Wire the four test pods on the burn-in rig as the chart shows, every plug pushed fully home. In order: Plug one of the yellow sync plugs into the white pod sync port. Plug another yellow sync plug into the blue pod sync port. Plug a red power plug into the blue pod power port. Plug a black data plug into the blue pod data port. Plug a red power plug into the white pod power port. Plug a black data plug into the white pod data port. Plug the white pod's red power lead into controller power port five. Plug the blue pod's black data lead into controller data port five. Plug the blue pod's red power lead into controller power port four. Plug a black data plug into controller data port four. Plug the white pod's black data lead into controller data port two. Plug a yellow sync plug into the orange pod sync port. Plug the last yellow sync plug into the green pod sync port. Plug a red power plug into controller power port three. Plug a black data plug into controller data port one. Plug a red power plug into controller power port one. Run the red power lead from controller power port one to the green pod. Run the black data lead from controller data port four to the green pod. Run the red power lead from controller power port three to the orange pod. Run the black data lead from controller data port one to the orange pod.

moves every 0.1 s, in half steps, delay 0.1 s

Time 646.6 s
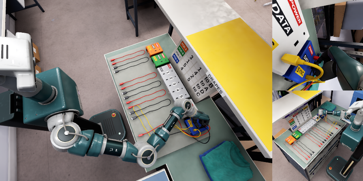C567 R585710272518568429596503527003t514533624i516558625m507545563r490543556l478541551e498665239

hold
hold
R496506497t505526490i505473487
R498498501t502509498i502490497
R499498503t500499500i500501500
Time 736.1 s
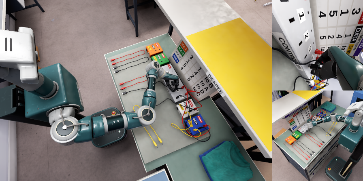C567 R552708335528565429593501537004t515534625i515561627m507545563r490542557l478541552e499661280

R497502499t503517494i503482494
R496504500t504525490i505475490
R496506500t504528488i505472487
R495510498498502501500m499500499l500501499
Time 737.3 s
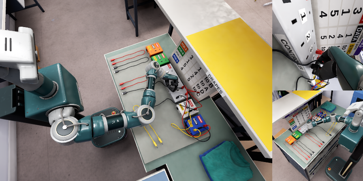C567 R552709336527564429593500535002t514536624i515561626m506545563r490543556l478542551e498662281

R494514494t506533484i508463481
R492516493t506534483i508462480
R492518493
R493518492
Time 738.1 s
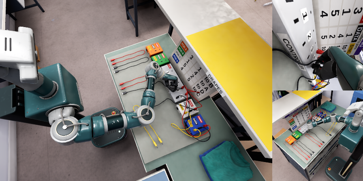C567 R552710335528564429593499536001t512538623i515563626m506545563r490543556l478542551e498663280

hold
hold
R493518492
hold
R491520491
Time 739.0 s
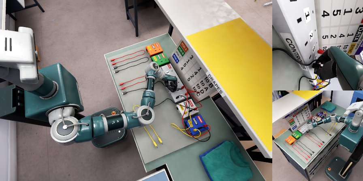C567 R551711335528564429593499536000t511539623i515564627m506545563r490543556l478542551e498663280

R493516492
hold
hold
R496506497t508528487i508462482m500500501l500499501
R496498502t506515495i505475491m500500502r500498504l501498502
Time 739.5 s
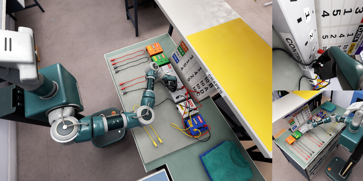C567 R551711335528564429593499536000t511539623i515564627m506545563r490543556l478542551e498663280

R496498502t504496500i501495497m500500506r501496505l501499504
Rt503490501i499502499m500499506r500499505l501499505
Rt501490501m500500506r500500503
Ri498501499r500500502
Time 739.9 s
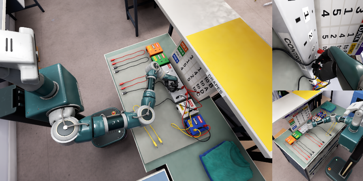C567 R551711335527564428594500535008t515532624i516566626m506544569r490541562l479540556e498663281

Rt500498500m500500502r500500502l500500502
Rm500500502r500500502
Rm500500502r500500502l500500502
Ri500498500r500500502
Rm500500501l500499501
Ri500497500m500499501
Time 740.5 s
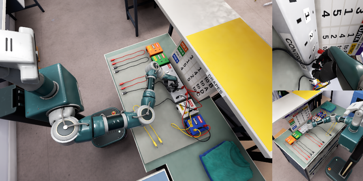C567 R551711335527565428594501535012t515528624i515567625m506544573r490540566l478539559e498663281

R496498502
R497494506i500499500
R492488511t500499501m500500501
R486480517501498502500
R483470519504494503500t500499500i500501500
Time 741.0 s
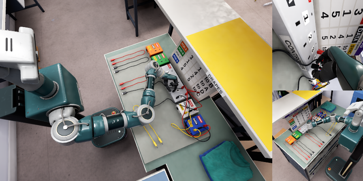C567 R550710337527565428594501535012t515527625i515566626m506543574r490540566l478539559e498663282

R476460511510488506500e513482474
R467450498518482508500
R456446483526474513500
R451446470527468517500
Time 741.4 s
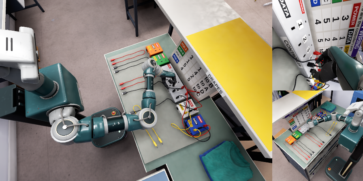C567 R545701338530572438589501545013t515527624i515567626m506543574r490540566l478539559e500660276

R450452463529466520500
R450462463529466523500
R450476463528464526500
R451486465527464529500e483496393
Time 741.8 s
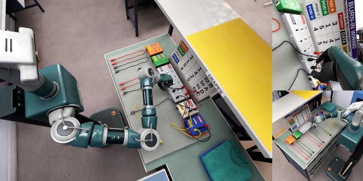C567 R536693332530587462576502565014t515527624i515567626m506543574r490540566l478539559e502659254

R451494465523464530500
R452496467523464530500
R452500467523464533500
R454502466523466533500
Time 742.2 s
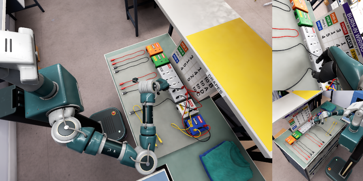C567 R526692326518597484556503583014t515527624i515567626m506543575r490540566l478539559e497658234

R455506468518466533500
R457510467515466535500
R458514468512464539500
R459516470510464540500
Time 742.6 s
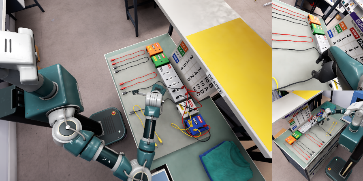C567 R516693319496600498533503594014t515527624i515567626m506543575r490540566l478539559e491658219

R457518471509464538500
R457520471509466538500
R457526471505466538500
R458534473503464539500
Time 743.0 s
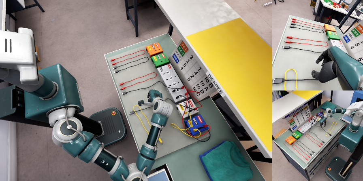C567 R507697313469595500508502600014t515527624i515567626m506543575r490540566l478539559e487659215

R458544473500464538500
R459552475498466538500
R461552478496468534500
R464548481493472529500
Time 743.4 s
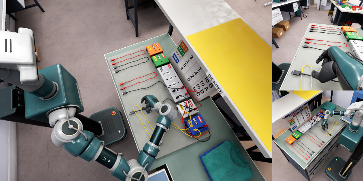C567 R497706306446583490483501598014t515527624i515567626m506543575r490540566l478539559e487665218

R473534485495478521500
R481522490496486514500
R489512497
R496504500499498503500
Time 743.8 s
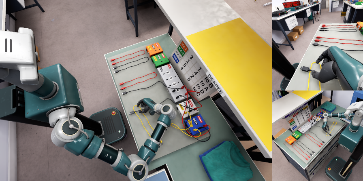C567 R492713303437575479469500595014t515527624i515567626m506543575r490540566l478539559e487670223

hold
hold
R490504499
R482510496
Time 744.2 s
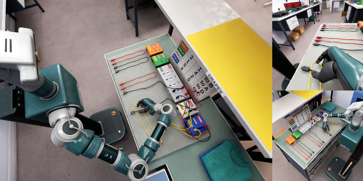C567 R492713303436574479469500595014t515527624i515567626m506543575r490540566l478539559e487670224

R470518491
R462522489
R460526490e486500478
R466524491e488500482
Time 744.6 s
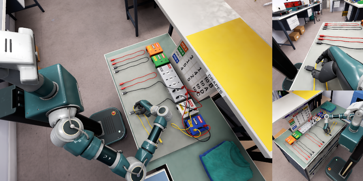C567 R486717301436574479469500595014t515527624i515567626m506543575r490540566l478539559e485671221

R477522495
R485520497
R490514499
R494510501
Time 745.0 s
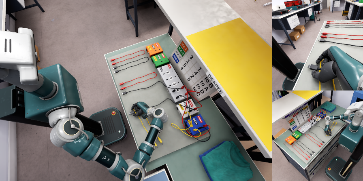C567 R482721300436574479469500595013t515527624i515567626m506543575r490540566l478539559e483672218

hold
Rt499500500
Rt499505500i500495500
hold
Ri500494500
R495506498t499506500i500493500
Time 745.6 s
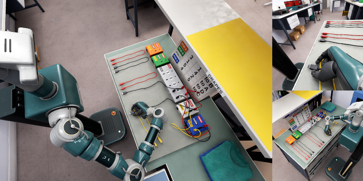C567 R482721300436574479469500595011t516529625i515565626m506543574r490540566l478539559e483672219

Rt499505500i501492500
Rt499505500i501491499
Rt499506500i501489499
Rt500504499i501491498
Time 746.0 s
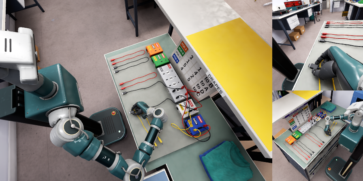C567 R482721300436574480469499595005t516533625i516562627m506543575r490540566l478539559e483672219

Rt500509497i502486495m500500498r500500498l501500499
Rt500515494i503480492m500500497r500500497l501500497
Rt500518494i503479492m500500497r500500497
Rt501517494i503480492m500500497r500500497l501500497
